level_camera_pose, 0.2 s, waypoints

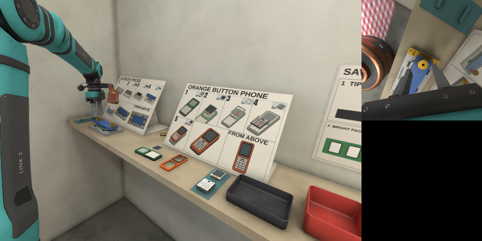R -439 244 879, 4 100 0, 0 0 100, 46. Camera 319, 2 28 96, 100 -5 0
R390561470504600500500500600046

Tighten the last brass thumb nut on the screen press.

R392548463521597509465499594046
